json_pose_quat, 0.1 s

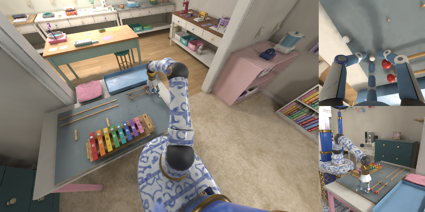R 621 -137 34, -1 0 -100, 77 64 0, 30, tips 0 -23 147, 20 11 146, -20 12 147. Base. Camera 6 117 721, 53 -27 -80, -46 -89 0
{"arm": {"position": [0.621, -0.137, 0.034], "rotation": [0.003, -0.424, -0.906, 0.001], "gripper": 0.030, "thumb": [0.000, -0.023, 0.147], "index": [0.020, 0.011, 0.146], "middle": [-0.020, 0.012, 0.147]}, "base": [0.000, 0.000, 0.000]}

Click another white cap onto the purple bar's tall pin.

{"arm": {"position": [0.622, -0.137, 0.032], "rotation": [0.002, -0.424, -0.906, 0.000], "index": [0.020, 0.012, 0.147]}}
